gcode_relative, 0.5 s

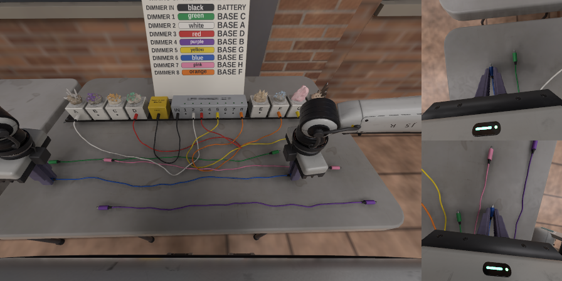R 377 -264 25, 1 -22 -98, -100 -4 0, 11. L 359 503 29, -2 29 -96, 100 9 0, 11. Base. Head 0 53. Camera 145 0 505, 61 0 -80, 0 -100 0

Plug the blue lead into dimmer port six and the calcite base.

T1 G91 G1 X14.3 Y3.2 Z43.2 A1.8 B-2.6 C13.6 S0.0
T2 G91 G1 X52.0 Y-57.6 Z54.8 A-1.7 B-2.8 C-14.4 S0.0
